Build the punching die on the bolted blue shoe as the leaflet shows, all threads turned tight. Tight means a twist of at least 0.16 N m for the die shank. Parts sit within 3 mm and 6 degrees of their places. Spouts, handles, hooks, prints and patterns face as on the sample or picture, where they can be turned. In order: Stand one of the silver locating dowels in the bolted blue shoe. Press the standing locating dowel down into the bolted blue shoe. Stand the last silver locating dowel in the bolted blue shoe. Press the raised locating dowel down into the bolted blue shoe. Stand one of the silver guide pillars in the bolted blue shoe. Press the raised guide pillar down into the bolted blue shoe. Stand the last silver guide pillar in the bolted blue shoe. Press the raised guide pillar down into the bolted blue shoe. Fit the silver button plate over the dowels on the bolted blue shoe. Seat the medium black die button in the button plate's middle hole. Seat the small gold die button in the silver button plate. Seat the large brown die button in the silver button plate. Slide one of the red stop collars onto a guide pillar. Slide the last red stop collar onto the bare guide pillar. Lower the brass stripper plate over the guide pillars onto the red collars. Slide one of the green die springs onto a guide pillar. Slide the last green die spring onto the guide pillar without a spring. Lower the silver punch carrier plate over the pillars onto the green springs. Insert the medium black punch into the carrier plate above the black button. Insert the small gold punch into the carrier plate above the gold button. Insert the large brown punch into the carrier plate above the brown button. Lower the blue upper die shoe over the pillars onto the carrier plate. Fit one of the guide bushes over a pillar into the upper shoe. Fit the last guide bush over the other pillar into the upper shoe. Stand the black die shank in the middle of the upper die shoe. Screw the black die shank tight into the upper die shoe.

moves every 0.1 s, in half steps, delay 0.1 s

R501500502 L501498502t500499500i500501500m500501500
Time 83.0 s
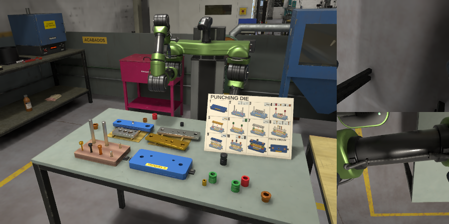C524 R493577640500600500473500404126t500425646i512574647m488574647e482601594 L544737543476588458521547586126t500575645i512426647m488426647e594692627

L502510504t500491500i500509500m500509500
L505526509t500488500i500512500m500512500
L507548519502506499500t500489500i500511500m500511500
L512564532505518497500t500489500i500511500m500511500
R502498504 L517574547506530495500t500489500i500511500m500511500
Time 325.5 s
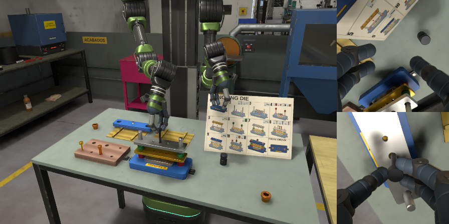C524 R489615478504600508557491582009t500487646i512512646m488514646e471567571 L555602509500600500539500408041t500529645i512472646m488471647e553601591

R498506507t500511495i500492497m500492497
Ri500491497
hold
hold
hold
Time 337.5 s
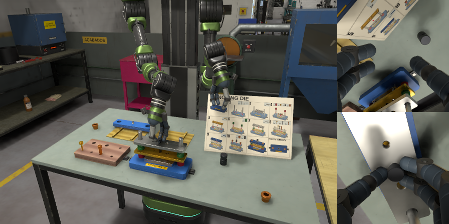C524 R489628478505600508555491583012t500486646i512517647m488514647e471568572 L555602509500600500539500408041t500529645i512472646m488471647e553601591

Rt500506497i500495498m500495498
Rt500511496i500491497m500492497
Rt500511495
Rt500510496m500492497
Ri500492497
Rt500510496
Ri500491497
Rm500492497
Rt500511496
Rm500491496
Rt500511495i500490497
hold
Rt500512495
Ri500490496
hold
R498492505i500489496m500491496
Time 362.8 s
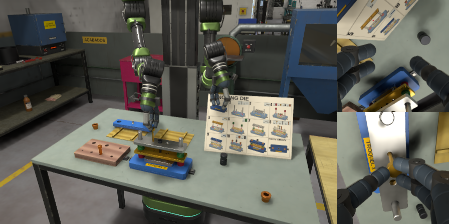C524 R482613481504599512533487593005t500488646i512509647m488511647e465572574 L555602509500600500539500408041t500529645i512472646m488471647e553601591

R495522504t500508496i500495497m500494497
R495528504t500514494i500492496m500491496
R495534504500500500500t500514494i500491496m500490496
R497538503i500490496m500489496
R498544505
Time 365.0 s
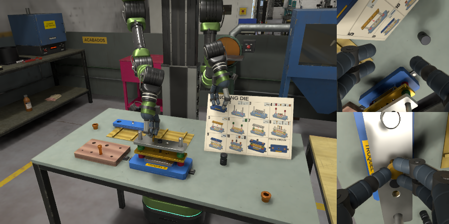C524 R481622481505599510533489594004t500489644i512509646m488512646e465574575 L555602509500600500539500408041t500529645i512472646m488471647e553601591

hold
R496534512
R496538512
R496540512
R498542511
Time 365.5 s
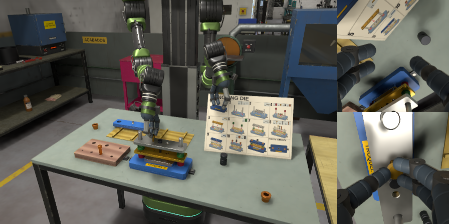C524 R481623481505599510533489594004t500489644i512509646m488512646e465574575 L555602509500600500539500408041t500529645i512472646m488471647e553601591

hold
hold
hold
hold
R496534512
R496538512
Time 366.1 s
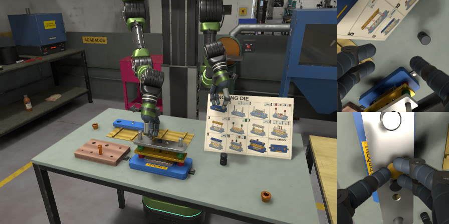C524 R481624481505599510533489594004t500489644i512509646m488512646e465574575 L555602509500600500539500408041t500529645i512472646m488471647e553601591

R497540514
R496542512
R496544512
R496544512
R496546512
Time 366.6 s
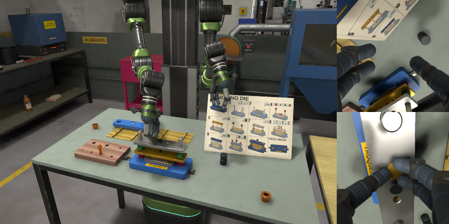C524 R481626481505599510533489594004t500489644i512509646m488512646e465575576 L555602509500600500539500408041t500529645i512472646m488471647e553601591

R496544512
R496542512
hold
hold
hold
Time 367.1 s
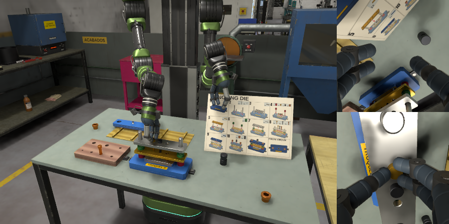C524 R481627481505599510533489594004t500489644i512509646m488512646e464575576 L555602509500600500539500408041t500529645i512472646m488471647e553601591

R497528510t500502500i500498500m500497500
R496518508t500499500i500499500m500499500
R498508505t500498500i500502500m500501500
R497494503t500497500i500503500m500503500
R497472503t500496500i500505500m500504500
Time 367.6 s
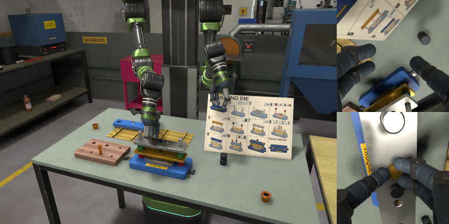C524 R481627481505599511533488594006t500488644i512509646m488512646e465574575 L555602509500600500539500408041t500529645i512472646m488471647e553601591

R491448505t500491501i500512501m500509501
R472426510498502501500t500487501i500516500m500514500
R444416516498506501500m500511500
R412426522498508501500i500507500m500506500
R387442524498510501500
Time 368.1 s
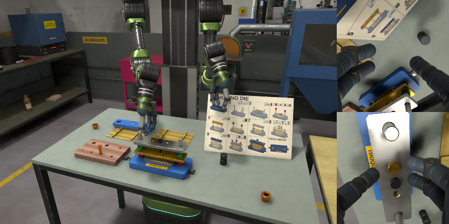C524 R476616482504599511535489593034t500474645i512525646m488526646e463575576 L555602509500600500539500408041t500529645i512472646m488471647e553601591

R372464528498508501500t500499500
R364482529500508500500
R360498530498508501500
R360512532498510501500
R365528532498510501500
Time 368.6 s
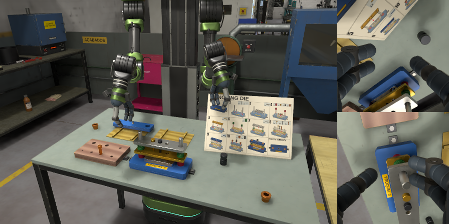C524 R449610487505599509541490591037t500473645i512526647m488527646e452580580 L555602508500600500539500408041t500529645i512472646m488471647e553601591

R371544530499510503500
R380564527499508503500
R396580523499508503500
R420590519498508501500
R443590514498508501500
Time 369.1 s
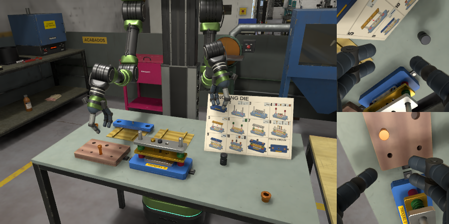C524 R425622492504600508546491588037t500473645i512526647m488527646e442585586 L555602509500600500539500408041t500529645i512472646m488471647e553601591

R467578510
R483562506
R493538505
hold
hold
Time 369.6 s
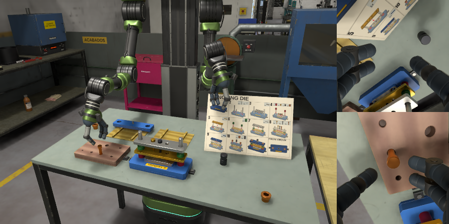C524 R419635494505600507549491587037t500473645i512526647m488527646e440587590 L555602509500600500539500408041t500529645i512472646m488471647e553601591

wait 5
R501498502
hold
hold
R503508501t500504500i500495500m500496500
R503518501
R503526501t500504500i500495500m500496500
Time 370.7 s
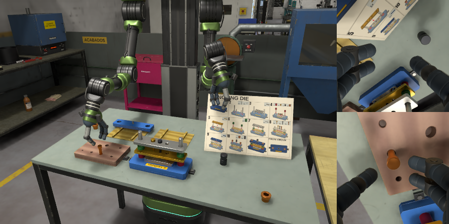C524 R419636494504600507549491587035t500473645i512526647m488526646e440587590 L555602509500600500539500408041t500529645i512472646m488471647e553601591

R503530501500502500500t500504500i500495500m500496500
R501528502t500504500i500495500m500496500
R501526502t500504500i500495500m500496500
R501518502t500504500i500495500m500496500
R501512502t500504500i500495500m500496500
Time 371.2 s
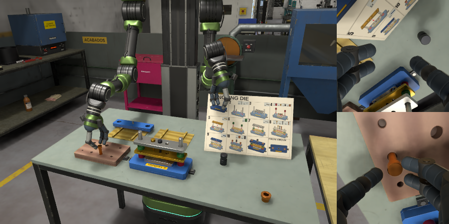C524 R419642493504600508550491586022t500480645i512518647m488520646e440587590 L555602509500600500539500408041t500529645i512472646m488471647e553601591

Rt500504500i500495500m500496500
R499502503t500504500i500495500m500496500
Rt500504500i500498500m500496500
Rt500499500i500500499m500496500
Ri500500499m500498500
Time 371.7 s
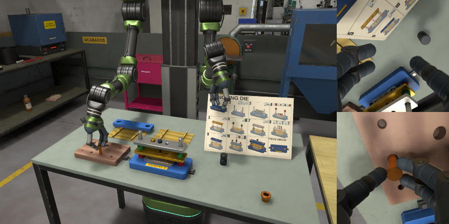C524 R419643493504600507550491586012t500485645i512513647m488515646e440587590 L555602509500600500539500408041t500529645i512472646m488471647e553601591

Rt500504498i500495498m500498499
R501488502t500509497i500492498m500496498
R501466502t500509497
R506442493m500495498
R520424480
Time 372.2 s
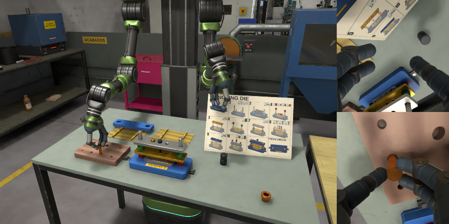C524 R419642493505600508550491586010t500486645i512512647m488513646e440587590 L555602509500600500539500408041t500529645i512472646m488471647e553601591

R540418464t500508497i500493497
R560418448t500509497i500492497m500494498
R578424440t500510496i500491496m500493497
R590430437i500490496m500492497
R600436440t500510496
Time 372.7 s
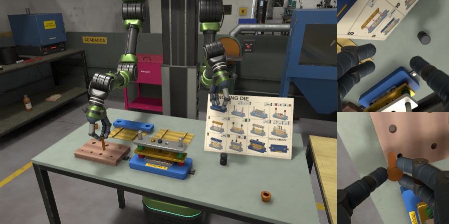C524 R428627486504600507550491586009t500486645i512512647m488513646e443582582 L555602509500600500539500408041t500529645i512472646m488471647e553601591

R606440446
R611444455500498500500
R614446463
R617450470
R621454477
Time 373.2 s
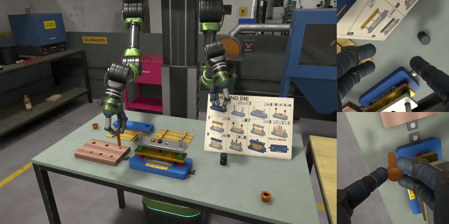C524 R449615474504600508549491587009t500486644i512512646m488513646e452572571 L555602509500600500539500408041t500529645i512472646m488471647e553601591

R623458487
R626462496
R626466507
R625474516
R615484522
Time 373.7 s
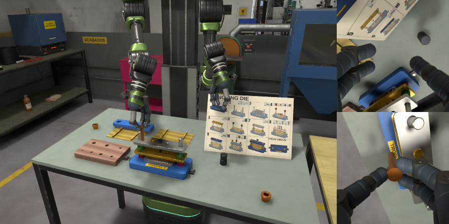C524 R475607471504600508549491587009t500486644i512512646m488513646e464564566 L555602509500600500539500408041t500529645i512472646m488471647e553601591

R601496527
R578506527
R553516521
R529518515
R512514509
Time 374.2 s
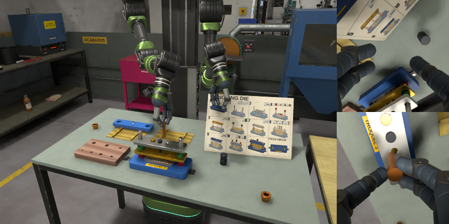C524 R495607475504600508549491587009t500486644i512512646m488513646e474562568 L555602509500600500539500408041t500529645i512472646m488471647e553601591

hold
hold
hold
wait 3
R496496506
hold
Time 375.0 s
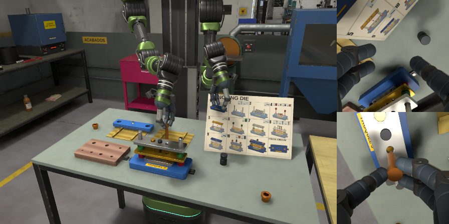C524 R497609476504600508549491587009t500486644i512512646m488513646e475563568 L555602509500600500539500408041t500529645i512472646m488471647e553601591

hold
hold
hold
R499510503
R499522503501500502500
R499530504
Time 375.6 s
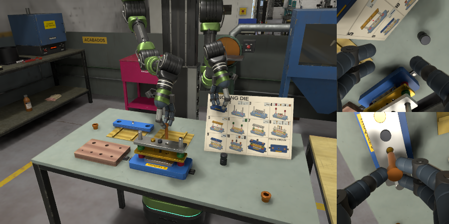C524 R496609476504600508549491587009t500486644i512512646m488513646e474563568 L555602509500600500539500408041t500529645i512472646m488471647e553601591

R499530504
R499524503
R499522503
R499518503
R499516504
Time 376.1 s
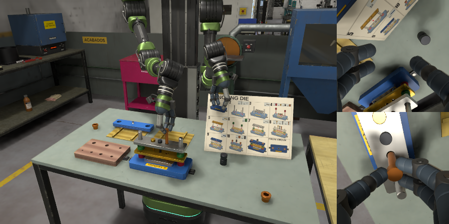C524 R496615476503600508549491587009t500486644i512512646m488513646e474563569 L555602509500600500539500408041t500529645i512472646m488471647e553601591

R498510507
R498506507
R498504505
hold
hold
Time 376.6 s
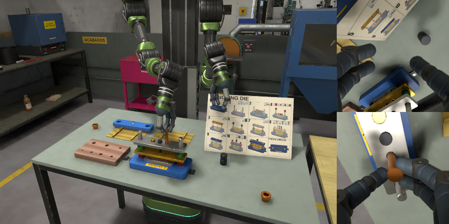C524 R496616476503600508549492587009t500487644i512512646m488513646e475563569 L555602509500600500539500408041t500529645i512472646m488471647e553601591

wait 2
Rt500505499i500495499m500496499
Rt500501500i500499500m500499500
Rt500499500i500501500m500502500
Rt500497500i500503500m500503500
Rm500503500
Ri500502500
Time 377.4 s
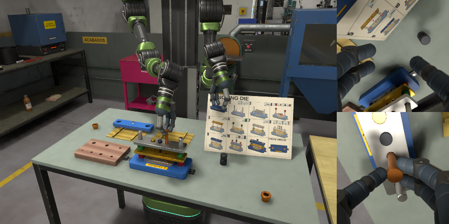C524 R496616476503600508549491587013t500484645i512513647m488515646e474563569 L555602509500600500539500408041t500529645i512472646m488471647e553601591

hold
Rt500499500i500503500m500501500
Rt500498500m500501500
Rm500501500
R499494503t500498501m500501500
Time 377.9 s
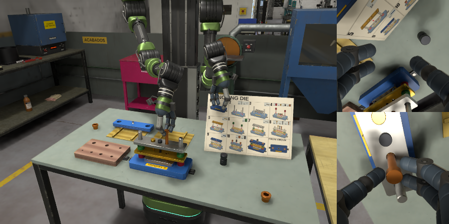C524 R496616476503600508549491587018t500482645i512517647m488517646e474564569 L555602509500600500539500408041t500529645i512472646m488471647e553601591

R498488501501500497500i500501500
R498480501503500497500
R496478501505500496500
R496480501505500496500
hold
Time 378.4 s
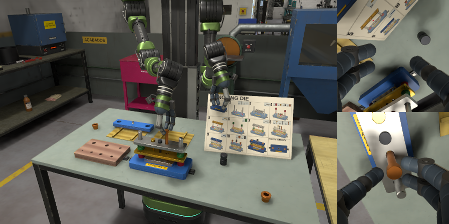C524 R496614476505599510549489586021t500480646i512518647m488518646e474563568 L555602509500600500539500408041t500529645i512472646m488471647e553601591

hold
hold
hold
R501498502t500506500i500494500m500496500
hold
Rt500506500m500496500
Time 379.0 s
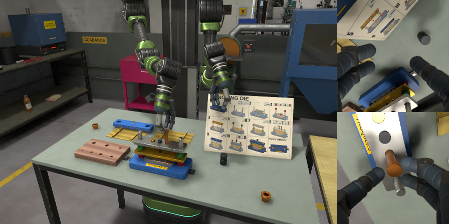C524 R496613476506599511549487586016t500483646i512516647m488516646e474561567 L555602509500600500539500408041t500529645i512472646m488471647e553601591

Rt500506500i500494500m500495500
Rt500506500i500494500
R499500504t500503500i500494500m500495500
R499502504t500500499i500499499m500495500
R498506505m500495500
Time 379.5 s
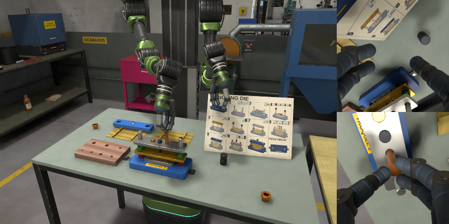C524 R496613476506599511549487586005t500489646i512510648m488510647e474561567 L555602509500600500539500408041t500529645i512472646m488471647e553601591

R498512505t500506498i500494498m500498499
R496518506t500512496i500490497m500495497
R496524506t500516493i500487495m500491495
R494530507i500485494m500489495
R494534507t500514494i500485494m500489495
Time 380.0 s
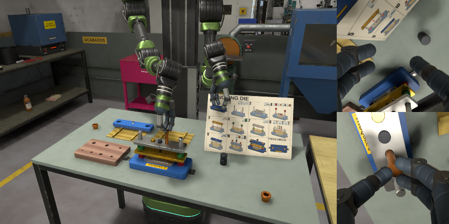C524 R497614476506599511549488586003t500491645i512511648m488511647e474561567 L555602509500600500539500408041t500529645i512472646m488471647e553601591

R494538507
R496542506
R496546506
R495552504
R496552506
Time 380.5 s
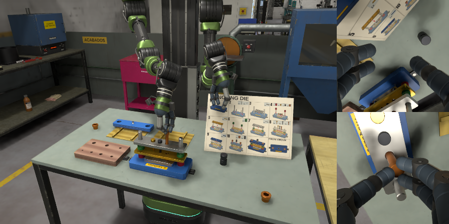C524 R496616476506599511549488586002t500493644i512513648m488512647e474561567 L555602509500600500539500408041t500529645i512472646m488471647e553601591

R496552506t500509496i500485495m500489496
R496550506
R496544506t500507497i500487495m500490496
R496538506t500503500i500490497m500493498
hold
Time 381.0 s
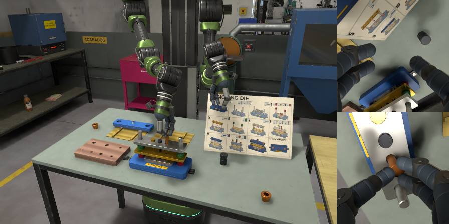C524 R496620476506599511549488586002t500494643i512513648m488513647e474561566 L555602509500600500539500408041t500529645i512472646m488471647e553601591

hold
hold
hold
R494532507
R493534505
R492536503
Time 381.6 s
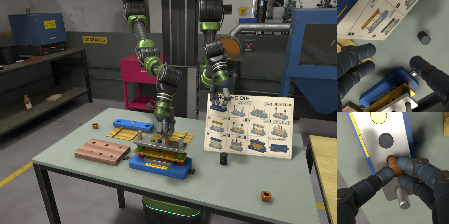C524 R496621476506599510549488586003t500493644i512513648m488513647e474560566 L555602509500600500539500408041t500529645i512472646m488471647e553601591

R492536503
R492534503
hold
hold
hold
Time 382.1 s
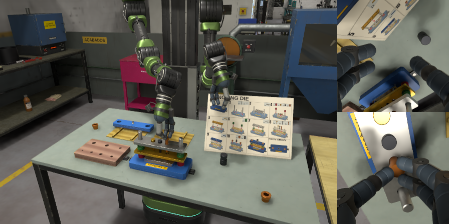C524 R496622475506599511549487586003t500492645i512513648m488513647e474559566 L555602509500600500539500408041t500529645i512472646m488471647e553601591

R496532506t500506498i500489497
R496536508t500507497i500488496m500491497
R496540508
R496540508t500508497i500487496m500490497
R496538506
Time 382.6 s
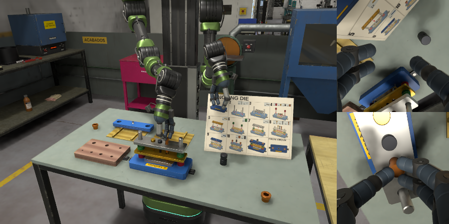C524 R496623475507599511549487586003t500493644i512513647m488513647e474559566 L555602509500600500539500408041t500529645i512472646m488471647e553601591

Rt500509496i500485495m500489496
hold
Rt500511495i500484494m500487495
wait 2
R496532506
R496534506
R496538506
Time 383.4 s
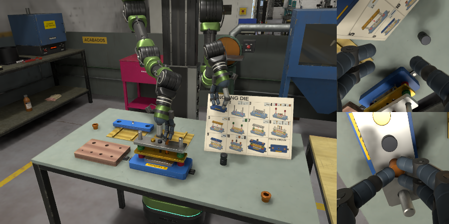C524 R496624475507599511549487586002t500494644i512513647m488513647e474559565 L555602509500600500539500408041t500529645i512472646m488471647e553601591

R496540506
R496544506
R496544506
R494546507
R494550507
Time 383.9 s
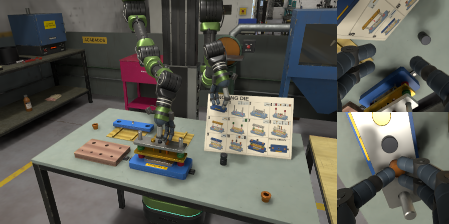C524 R496625475507599511549487586002t500494643i512514647m488513647e474558565 L555601509500600500539500408041t500529645i512472646m488471647e553601591

hold
hold
hold
R496538506t500508497i500487496m500489497
R498524505t500502499i500495499m500496499
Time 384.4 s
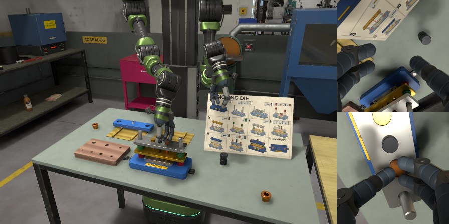C524 R496625475507599511549487587002t500494643i512514647m488514647e474557564 L555601510500600500539500408041t500529645i512472646m488471647e553601591

R499512504t500499500i500501500m500501500
R499500504t500498500i500502500m500502500
R499496504t500496500i500503500m500503500
R500492506t500495500i500504500m500504500
R500488506t500489502i500506500m500507500
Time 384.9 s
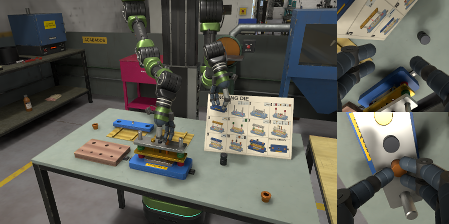C524 R496625474506599512549487586008t500492643i512517647m488516646e474559565 L555602508500600500539500408041t500529645i512472646m488471647e553601591

R500486506t500490502i500506500m500508500
R499488504t500492502i500502500m500502500
Ri500499500m500499500
Rt500497501
hold
hold
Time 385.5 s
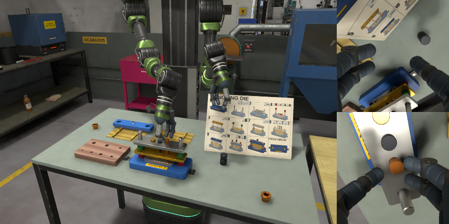C524 R496623475506599511549487586023t500480645i512521647m488521646e474560566 L555602509500600500539500408041t500529645i512472646m488471647e553601591

hold
R501502508496500501500
R500508513492498503500
R500514513
R499516509
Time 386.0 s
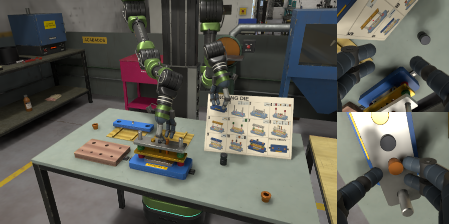C524 R496624475505599510549489587024t500479646i512520647m488520646e474562567 L555602509500600500539500408041t500529645i512472646m488471647e553601591

R499516504
R499516503
R499512503
hold
hold
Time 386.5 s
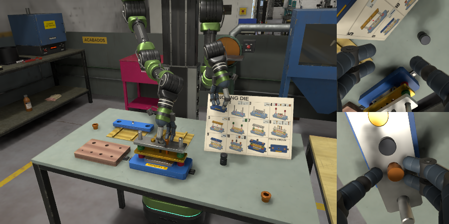C524 R497627476505600508548491587024t500479646i512520647m488520646e474563569 L555602509500600500539500408041t500529645i512472646m488471647e553601591

hold
Rt500505500i500496500m500496500
Ri500495500
Rt500505500i500495500m500496500
Rt500505500i500495500m500496500
Rt500505500i500495500m500496500
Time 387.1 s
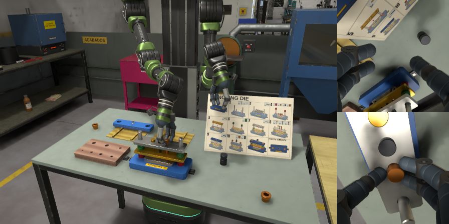C524 R496628476505600508548491587015t500484646i512516647m488516646e474564569 L555602509500600500539500408041t500529645i512472646m488471647e553601591

Rt500503500i500499500m500496500
Rt500500499m500498500
Rt500507497i500494497m500496498
Rt500512495i500490496m500493497
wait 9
R499486503
R499476503
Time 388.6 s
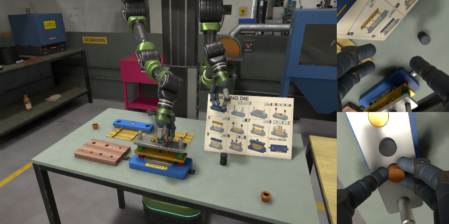C524 R496628476505600508548491587009t500487645i512514646m488514646e474564569 L555602509500600500539500408041t500529645i512472646m488471647e553601591

R499466503i500491497m500493497
R499458503498500501500t500512495i500489497m500491497
R499456504t500514494i500488496m500490496
R499450504i500488495m500489496
R499450503
